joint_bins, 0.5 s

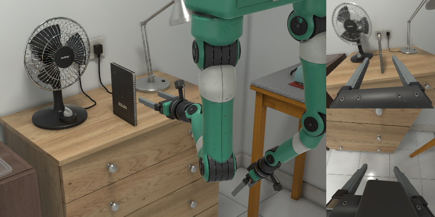R joints 0 -20 65 1 -11 1, 210 -200 548, 57 0 -82, -2 -100 -2, 80. L joints -32 -16 123 125 34 52, 398 86 951, 99 -7 -7, -7 -100 1, 70. Torso joints 237. Camera -823 1084 1613, 69 -60 -41, -66 -75 -1

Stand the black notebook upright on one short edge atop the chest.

done
